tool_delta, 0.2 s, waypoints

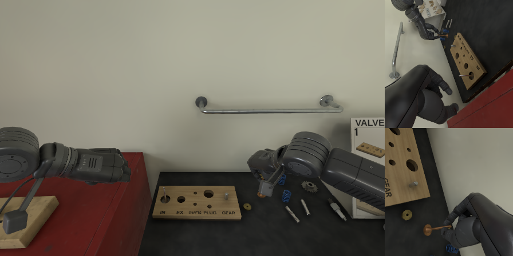R 208 409 402, 29 94 19, -56 0 83, 0, tips 15 38 123, 16 54 125, 6 44 67, -10 41 60, -21 40 54. L -201 336 340, -4 82 57, -100 1 -7, 9, tips 15 -30 124, 15 -64 126, 7 -44 74, -10 -40 66, -21 -39 60. Base. Head 9 20. Camera 504, -1 48 88, 100 2 0

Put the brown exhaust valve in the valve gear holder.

R500505479t500504499i501495499m500500500r500500500l500500500 L500500500500500500499t500500500i500500499m500500500r500500500l500500500
